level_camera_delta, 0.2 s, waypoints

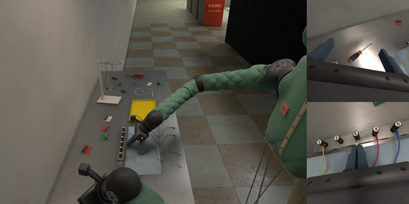R -133 842 1035, -66 75 -2, -4 0 100, 3. L -207 602 495, -64 66 40, 53 0 85, 110. Base. Camera 1721, 0 49 87, 100 0 0

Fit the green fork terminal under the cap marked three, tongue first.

R497500503500500499497 L500500500 B500500500
